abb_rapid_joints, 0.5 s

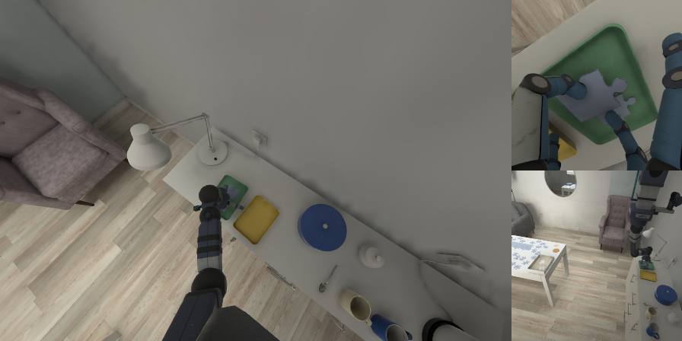R joints -42 11 78 0 -82 27, 291 259 93, 8 7 -99, 96 25 10, 39, tips 0 -28 133, 102 0 138, 0 27 133, -102 0 138. Torso joints 533. Base. Camera 246 31 926, 30 20 -93, 56 -83 0
MoveAbsJ [-41.6,10.6,78.0,0.0,-82.1,26.9], vmax, fine, tool0;
g_MoveTo 38.9;
Set_thumb [0.0,-27.6,133.1];
Set_index [102.4,0.0,138.0];
Set_middle [0.0,27.3,132.7];
Set_ring [-102.4,0.1,138.0];
Set_torso [532.9];
Set_base [0.0,0.0,0.0];

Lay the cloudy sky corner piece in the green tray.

MoveAbsJ [-42.1,15.9,65.1,0.8,-79.6,26.3], vmax, fine, tool0;
g_MoveTo 24.0;
Set_thumb [0.0,-25.4,131.4];
Set_index [103.3,0.0,137.4];
Set_middle [-0.2,22.3,130.6];
Set_ring [-102.4,0.1,137.9];
